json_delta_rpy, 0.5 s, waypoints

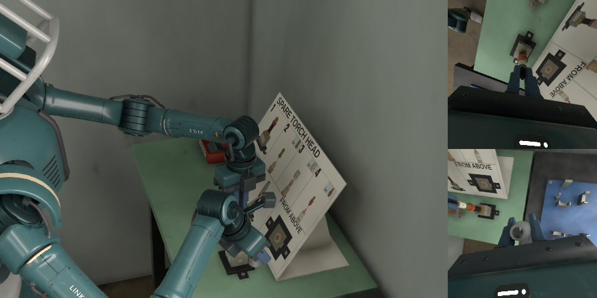R 524 -206 215, 49 20 -85, 38 -92 0, 26. L 540 -4 173, 0 -1 -100, 96 27 0, 11. Base. Camera 147 -1245 1239, 22 79 -57, 97 -26 2

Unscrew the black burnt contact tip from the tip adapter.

{"right": {"position": {"x": -0.3, "y": 0.3, "z": 0.1}, "grip": 0.00}, "left": {"position": {"x": -0.4, "y": 0.8, "z": -0.8}, "rotation": {"roll": 0.2, "pitch": 0.3, "yaw": 63.1}, "grip": 0.00}, "base": {"forward": -0.2, "left": 0.2, "turn_left": 0.0}}
